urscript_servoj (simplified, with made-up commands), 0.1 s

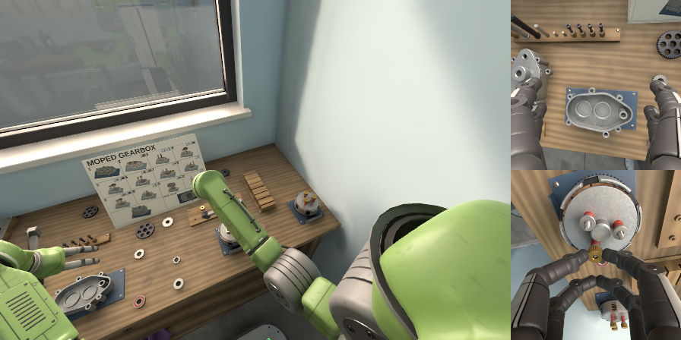R joints -20 -17 77 47 96 156 137, 460 -132 105, -6 -30 -95, 98 -19 0, 13, tips 18 -15 146, 18 14 146, -18 6 143, -18 -6 143. L joints 26 -30 86 60 146 111 -152, 512 394 165, 40 14 -91, 3 -99 -15, 126, tips 18 74 147, 18 -74 147, -18 -74 147, -18 74 147. Torso joints 774. Base. Camera 107 -31 762, 64 -28 -72, -41 -91 0
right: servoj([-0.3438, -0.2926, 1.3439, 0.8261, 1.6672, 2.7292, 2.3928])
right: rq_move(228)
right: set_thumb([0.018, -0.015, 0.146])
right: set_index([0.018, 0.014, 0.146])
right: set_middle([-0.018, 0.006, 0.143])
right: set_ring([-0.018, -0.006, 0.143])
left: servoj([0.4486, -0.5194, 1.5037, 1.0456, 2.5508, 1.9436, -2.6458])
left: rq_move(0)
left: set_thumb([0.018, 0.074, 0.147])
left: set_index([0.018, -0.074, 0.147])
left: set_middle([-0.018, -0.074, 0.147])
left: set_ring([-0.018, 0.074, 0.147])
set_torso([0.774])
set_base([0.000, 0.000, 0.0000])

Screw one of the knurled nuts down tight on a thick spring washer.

right: servoj([-0.3007, -0.2136, 1.3638, 0.6711, 1.6073, 2.8896, 2.6713])
right: rq_move(255)
right: set_thumb([0.018, -0.003, 0.142])
right: set_index([0.018, -0.001, 0.140])
right: set_middle([-0.018, -0.002, 0.140])
right: set_ring([-0.018, 0.001, 0.140])
left: servoj([0.4487, -0.5084, 1.4675, 1.0728, 2.5493, 1.9467, -2.6473])
set_torso([0.778])
set_base([0.000, 0.000, -0.0001])
